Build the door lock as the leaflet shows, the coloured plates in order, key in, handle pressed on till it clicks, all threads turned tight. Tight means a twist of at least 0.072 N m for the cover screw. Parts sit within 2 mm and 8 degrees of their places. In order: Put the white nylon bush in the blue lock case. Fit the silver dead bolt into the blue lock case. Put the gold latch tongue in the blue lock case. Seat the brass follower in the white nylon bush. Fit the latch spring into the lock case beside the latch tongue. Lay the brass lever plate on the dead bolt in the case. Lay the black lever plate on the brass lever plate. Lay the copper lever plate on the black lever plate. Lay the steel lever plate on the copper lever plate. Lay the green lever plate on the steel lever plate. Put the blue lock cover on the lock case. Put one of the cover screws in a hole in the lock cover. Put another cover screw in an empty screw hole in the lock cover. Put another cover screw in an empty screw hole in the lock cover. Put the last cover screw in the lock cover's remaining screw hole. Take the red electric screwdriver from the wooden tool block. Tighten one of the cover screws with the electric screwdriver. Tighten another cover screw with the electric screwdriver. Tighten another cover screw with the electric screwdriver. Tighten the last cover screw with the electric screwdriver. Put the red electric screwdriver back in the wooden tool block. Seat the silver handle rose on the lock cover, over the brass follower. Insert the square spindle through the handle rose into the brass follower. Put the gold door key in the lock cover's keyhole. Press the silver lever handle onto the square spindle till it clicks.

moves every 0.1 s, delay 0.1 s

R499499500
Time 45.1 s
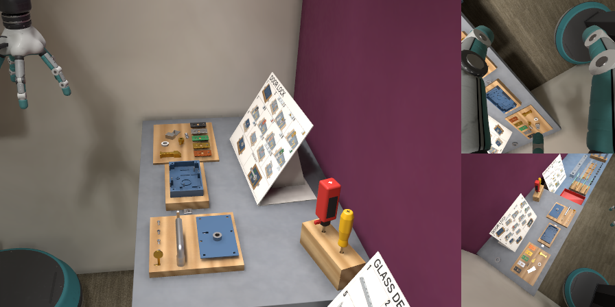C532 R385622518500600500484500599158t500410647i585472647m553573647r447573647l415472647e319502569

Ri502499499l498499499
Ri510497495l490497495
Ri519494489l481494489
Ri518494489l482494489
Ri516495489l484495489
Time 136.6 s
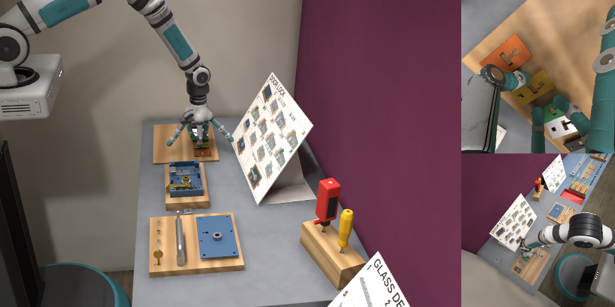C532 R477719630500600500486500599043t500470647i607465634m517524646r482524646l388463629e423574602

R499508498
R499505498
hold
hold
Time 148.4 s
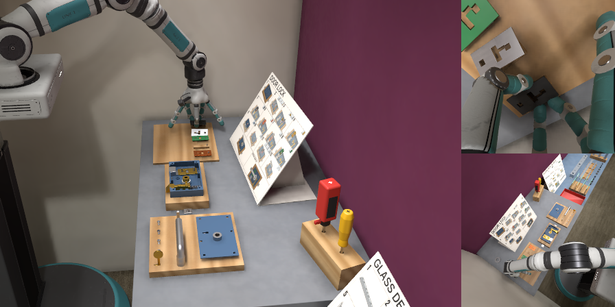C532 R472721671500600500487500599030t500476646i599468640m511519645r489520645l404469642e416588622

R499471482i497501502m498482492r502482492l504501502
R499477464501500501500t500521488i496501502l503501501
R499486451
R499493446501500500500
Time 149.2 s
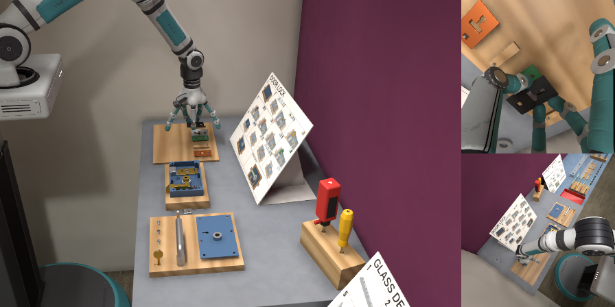C532 R471709641500600503487497599030t500475646i592470644m512518645r488519645l411471645e417567605

R499499445501500500500
R499499446i498501501m500482493r500483493
R498499446
R498498446500500501500
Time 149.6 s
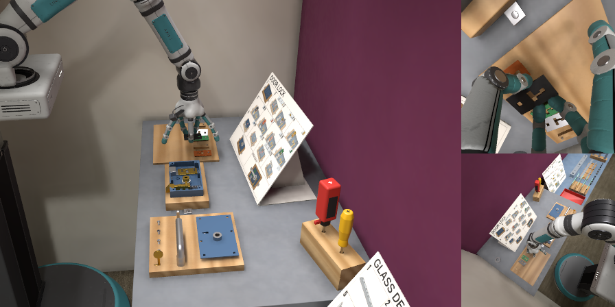C532 R471709618500600504487496599030t500474646i591471645m512518645r488518645l411471645e419561593

R499499445501500501500i499500500r499483493
R499499446
R499500449
R499501455500500500500
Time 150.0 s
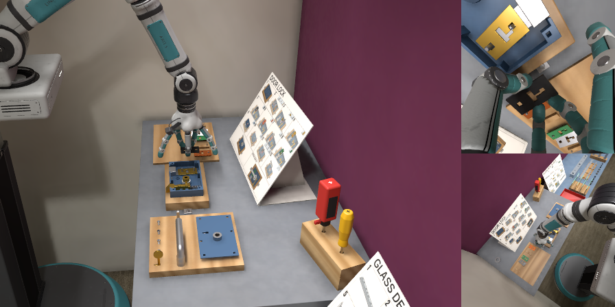C532 R470709595499600506487494599030t500474646i589471645m513518646r488518645l411471645e421558580

R499504464t500523487m501483493r498483494
R499509474
R499510485
R499505494
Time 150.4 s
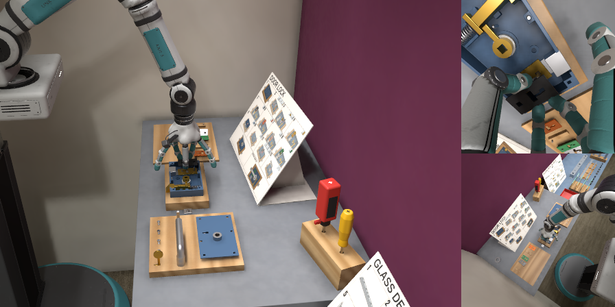C532 R469711579499600506487494599031t500474646i589471645m513518646r487518646l411471645e423558571

R499500498
hold
hold
Rm502483493r498483493
R499500500499500499500
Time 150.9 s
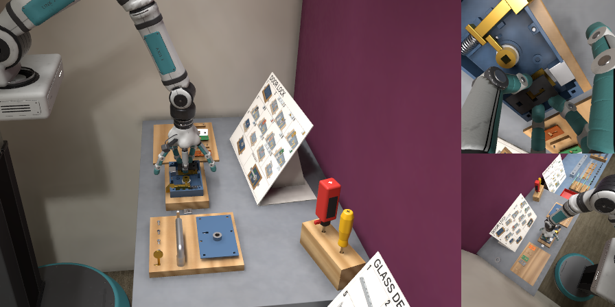C532 R469713578499600506487494599031t500474646i589471645m513518646r487518646l411471645e424559571

R499502501
R499504500
R500504499
R499503499m503482493r497483493
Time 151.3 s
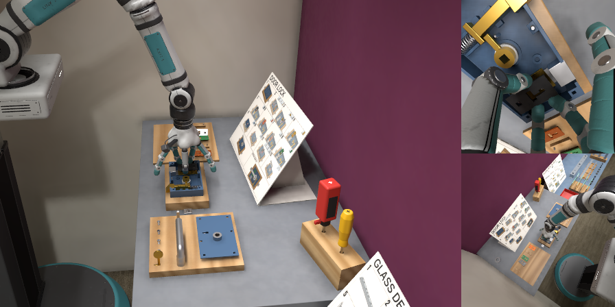C532 R469714578500600505487495599031t500474646i589471645m513518646r487518646l411471645e424560571

R499501499
hold
hold
Rt500513494m499493497r501493497
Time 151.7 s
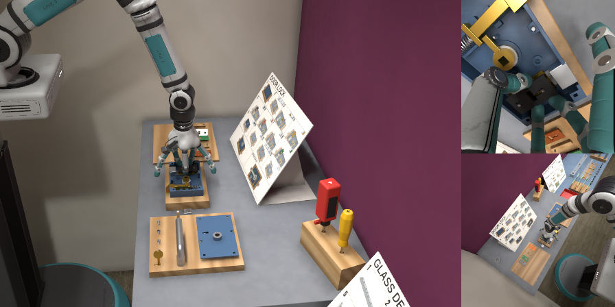C532 R469715578500600505487495599031t500474646i589471645m513517646r487518646l411471645e425561571

Rt500501500m499500500r501500500
Rt500499500m500501500r499500500
Rm501500500r498500500
Rt500500499m502500500
Rt500500499m502500500r498500500
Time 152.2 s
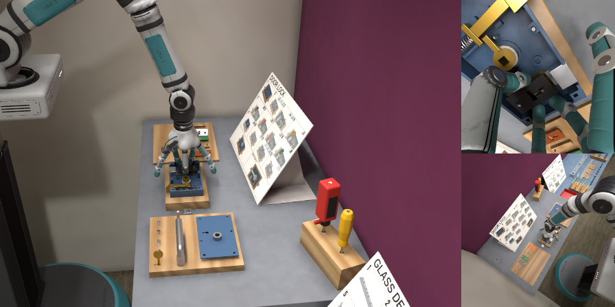C532 R469715578500600505487495599034t500471647i589471645m513519646r487520646l411471645e425561571

Rt500499499m503501499r498501499
Rt500498500
Rt500499500i511497494m502503500r498503500l489497494
Rt500501500i513496492m501503501l487496492
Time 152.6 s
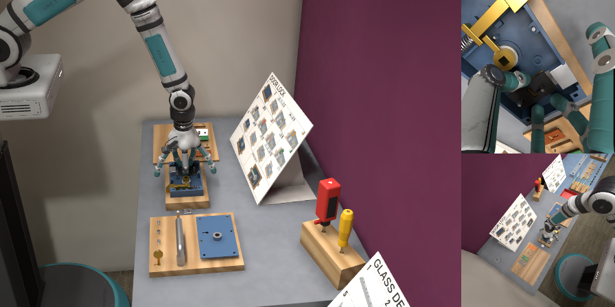C532 R469715578500600505487495599037t500470646i589471645m515520645r485520645l411471645e424561571

R499496499t500501500i513496492m501503501r499502501l487496492
R499489500i511496493r499502501l490497493
R499485500i508497495l492497495
R499485499i507497494l493498495
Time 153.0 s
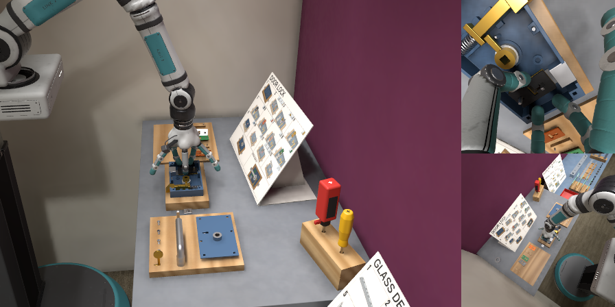C532 R469713578500600505487495599041t500471646i604466636m517523646r483522646l397466636e424559571

R499489499i505498496l494498495
hold
Ri504499497l497499497
Rl497499497
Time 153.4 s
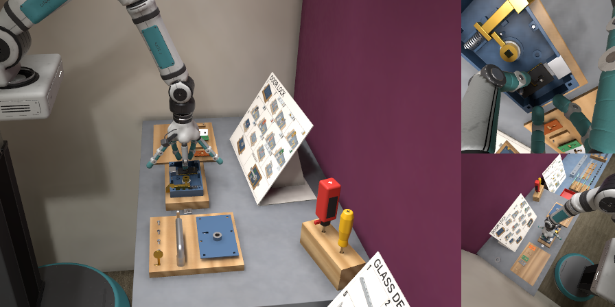C532 R469709578500600505487495599041t500471646i611464631m517523646r483523646l390464632e421556571

hold
R501499507t500499500m501501500r499501500l497499497
R504499520499500500500
R508499534
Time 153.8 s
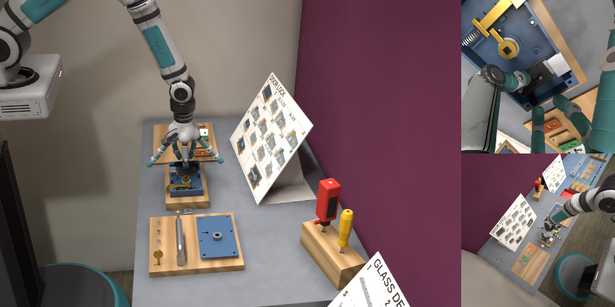C532 R470709580500600505487495599042t500470646i612464630m517523646r483523646l389464631e421557572

R510499544499500500500
R511501549499500500500
R510504549498500500500
R510508545
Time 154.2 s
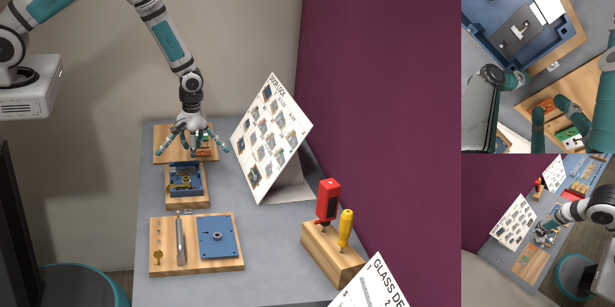C532 R475710599499600502487498599044t500470646i612464630m518524646r482524646l389464631e422560582

R509513539499500499500
R507517529
R504518518
R501514509
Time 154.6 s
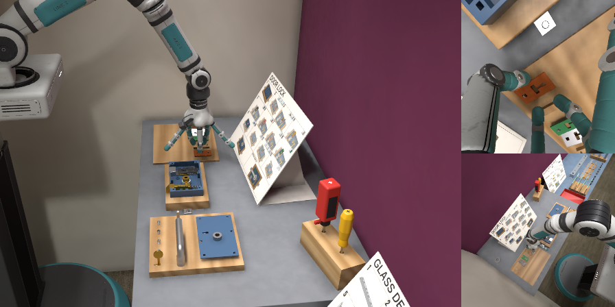C532 R479716614500600500487500599044t500470646i612464630m518524646r482524646l389464631e424568593

R500506503
hold
R500498499500500500500
hold
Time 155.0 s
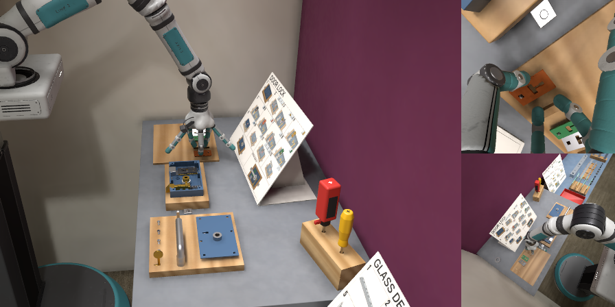C532 R479719616500600500487500599044t500470646i612464630m518524646r482524646l389464631e425572594

R499499499
R499502499
R500506499
R500509500
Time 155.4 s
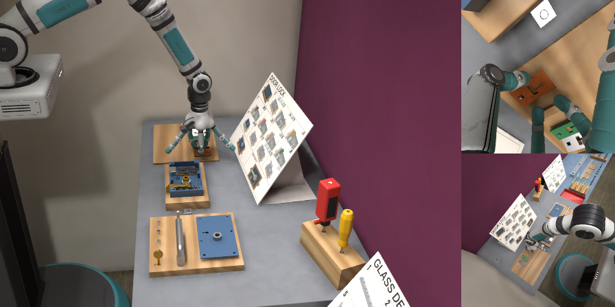C532 R479720616500600500487500599044t500470646i612464630m518524646r482524646l389464631e426572595

R499509499
R499506499
hold
hold
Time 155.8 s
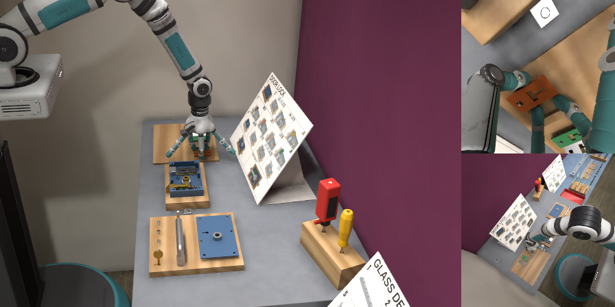C532 R480723616500600500487500599044t500470646i612464630m518524646r482524646l389464631e427575595

hold
Rt500503500m498498500r502498500l498499498
Rt500507500m496495500r504495500
Rt500509500m494493500r506493500
Rt500511500m494491500r507491500
Rt500507496i500500499m497495497r503495497l501501501
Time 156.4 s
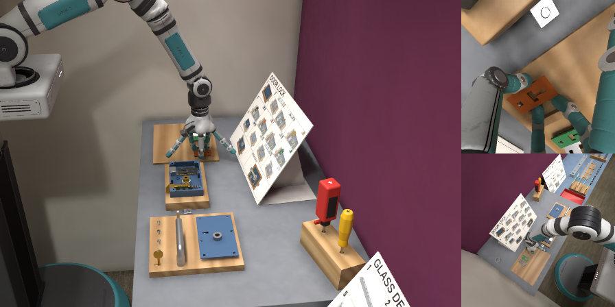C532 R479723616500600500487500599036t500474647i612464630m515521647r485521647l387463629e427575595

Rt500514490i497501502m494490492r506490492l504501504
Rt500521485i494502505m491485488r509485488l507502506
Rt500520488i494502505m492486491r508485491l508502506
Rt500521489i496501503m495485493r506485493l506502505
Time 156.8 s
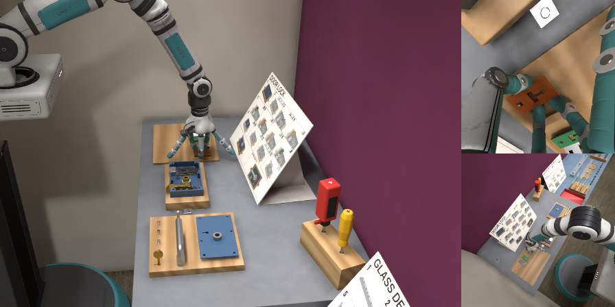C532 R479723616500600500487500599031t500475646i606466635m512520645r488520645l391464633e427575595

Ri498501502m497485494r504485493l506502505
R499497499r503484493l506502504
R499496499m497484493l504502503
R499493499
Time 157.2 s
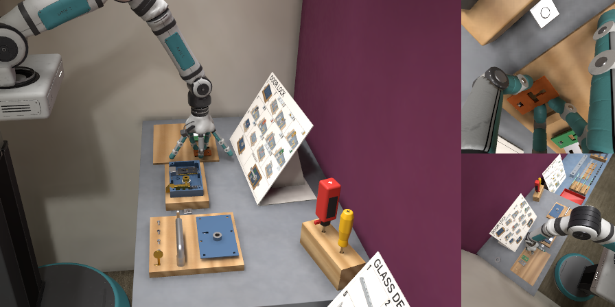C532 R479723616500600500487500599030t500476646i600467640m511520645r489520645l399467639e427575595

R499490499i499500501m498484493r502484493l503501502
R499482497
R498472493
R495470480501500500500
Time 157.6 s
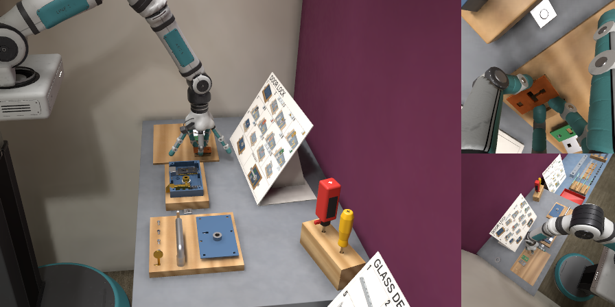C532 R479719616500600500487500599030t500475646i600468640m512519645r489519645l403468642e425572594

R491478462m499484493r501483493
R488488448502500501500
R487495444
R487498446501500500500
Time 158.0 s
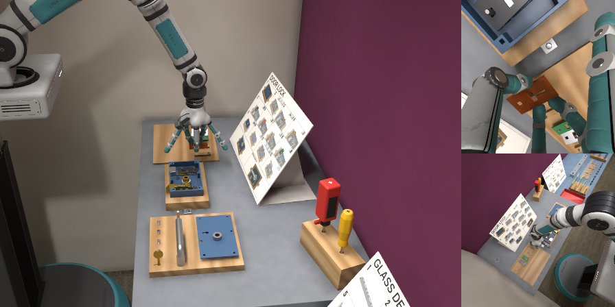C532 R476710602500600502487498599031t500475646i598468641m512519645r488519645l404469642e422561585

R487500451t500522488m500484494r500483493
R490503460500500500500
R493510472
R495510484
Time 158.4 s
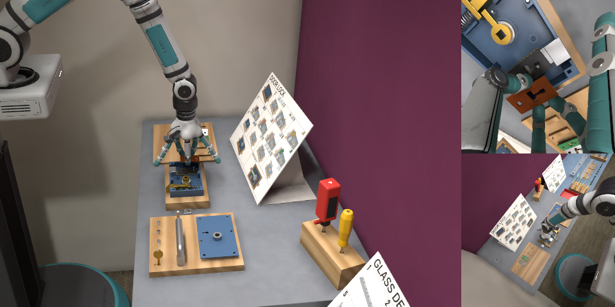C532 R471710582500600503487497599031t500475646i598468641m512519645r488518645l404469642e422558574

R497505493500500500500
Rm501483493r499483493
hold
hold
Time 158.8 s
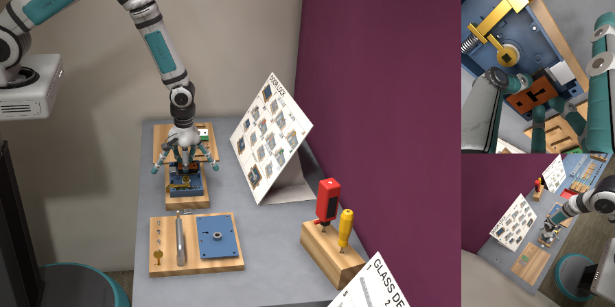C532 R469713578500600504487496599031t500475646i598468641m513519645r487518645l404469642e423559571

R499500499499499500500
R499501500498499499500
R499502500497499498500t500523487m502484494r499484494
R499503500
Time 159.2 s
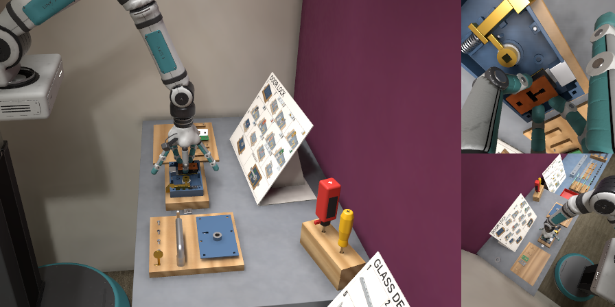C532 R469713578500600501486499599031t500475646i598468641m513518645r487518645l404469642e423559572

R499504499
R499503499
R499502499r498483494
hold
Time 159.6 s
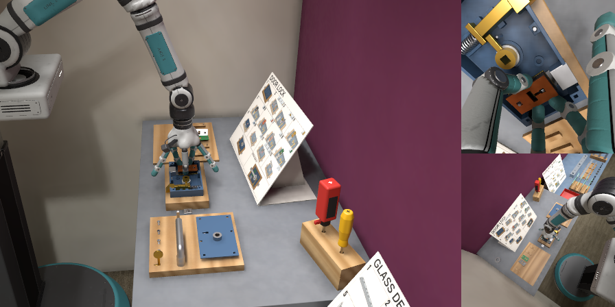C532 R469715578501600500486500599031t500475646i598468641m513519645r487518645l404469642e424560573

hold
Rt500520489m502486495r499486494
Rt500509496i501500500m500495498r500494498
Rt500499500m501500500r500500499
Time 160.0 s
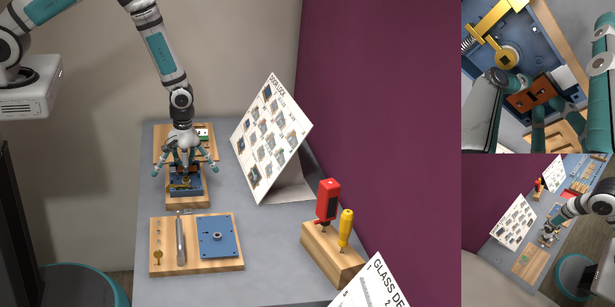C532 R469715578501600500486500599031t500474646i598468641m513519645r487518646l404469642e424561573

Rm501501500r499500500
Rr499501500
Rt500500499i499500501m501501500r498501500
Rt500499499m502502500r497502500
Ri499500501
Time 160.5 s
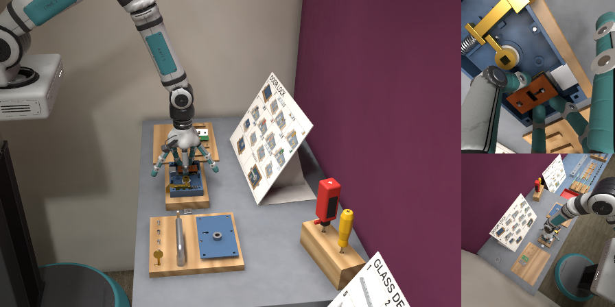C532 R469715578501600500486500599034t500472647i599468641m513519645r487520645l404469642e424561573

Rm503503501r497502501
R499494500r497502501
R499487500i501500500
R500484499i504499497r498502501l496499497
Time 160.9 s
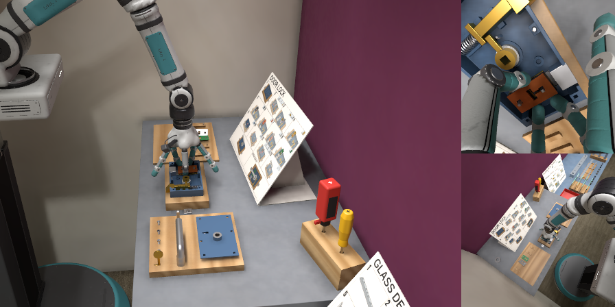C532 R469714578501600500486500599038t500471646i597468642m515521645r485521645l404469642e424560573

R500485499i510497493l491497493
R499491499i512496491m501501501l487496491
Rl489496491
Ri507498494l492497493
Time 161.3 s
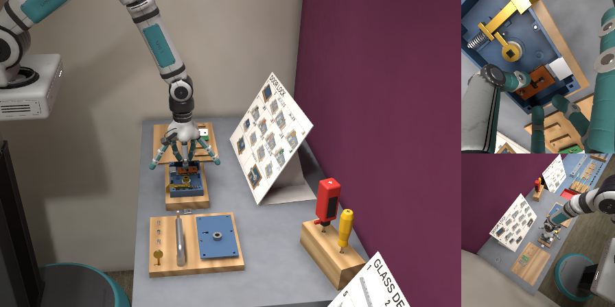C532 R469709578502600500486500599041t500471646i605466636m516523646r483523646l396466637e421556573

Rr500501500
R499499500t500499500i503499497m501501500r499502500l497499498
R500499512i502499498
R501499528l499500499
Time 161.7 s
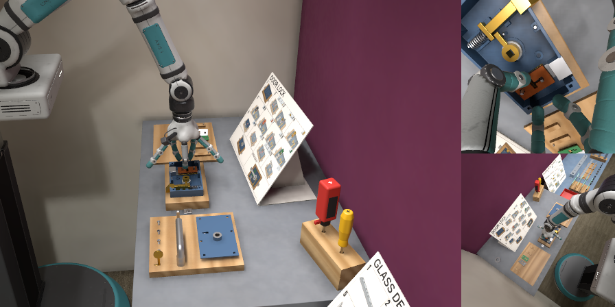C532 R469709578501600500486500599042t500471646i611464631m517523647r483523646l388463630e421556573

R502500543i502499498
R502500552
R502500556
R502501556
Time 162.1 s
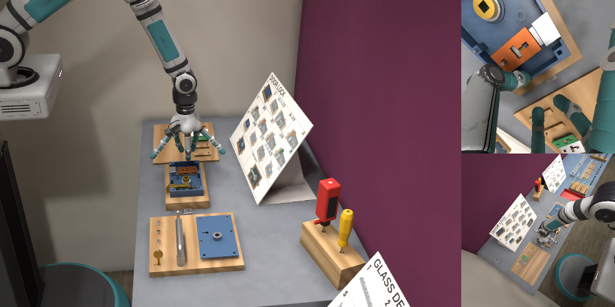C532 R471709595501600500486500599044t500470646i613463629m517524647r482524646l388463629e421558582

R502503555
R502503555
R502504555501501501500
R502504556
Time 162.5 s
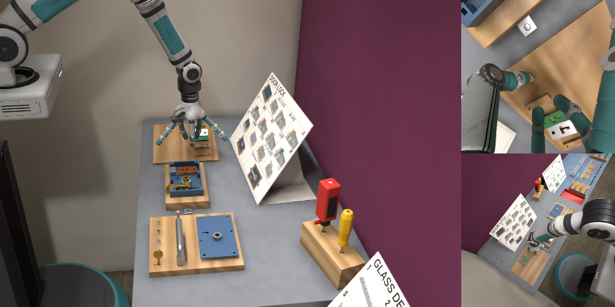C532 R472711619501600500486501599044t500470646i613463629m517524647r482524646l387463629e420563596

R503504555
R502504555
R502504550
R501505545
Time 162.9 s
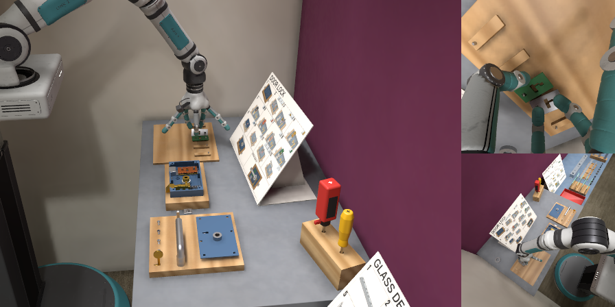C532 R474713643500600500487500599044t500470646i613463629m517524647r482524646l387463629e419572608

R501508534
R501510524
R500507513
hold
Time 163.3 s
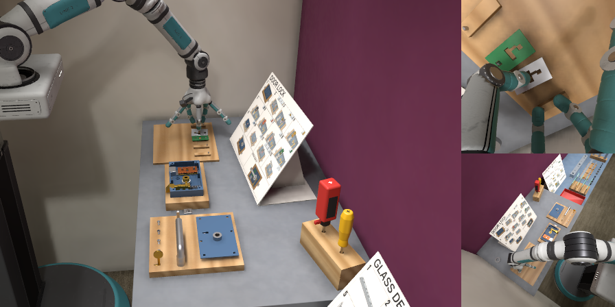C532 R475717659500600500487500599044t500470646i613463629m517524647r482525646l387463629e418581615

R499499499
hold
hold
R500503499
